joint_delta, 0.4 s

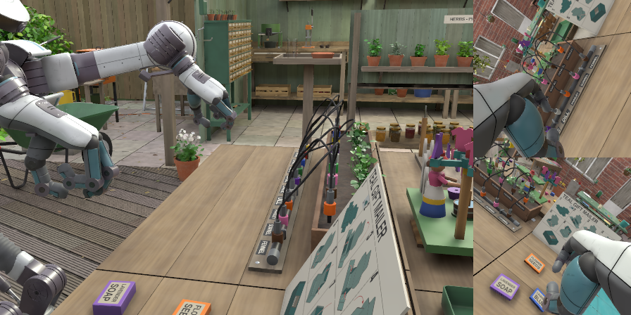R joints 133 86 -81 121 83 -70 26, 644 -422 235, 0 0 -100, 98 18 0, 10, tips 24 37 133, 26 80 135, 8 54 93. L joints 137 48 -89 123 60 -86 47, 713 141 225, 13 33 -93, -93 36 0, 22, tips 24 -29 133, 25 -87 135, 8 -55 93. Torso joints 288. Base. Camera 1051 -1026 499, -23 93 -28, 97 23 -1

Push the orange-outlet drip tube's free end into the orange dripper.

R501500501500500498500501t500500500i500500500m500500500 L482661551535608566534500t500500500i500500500m500500500 T499
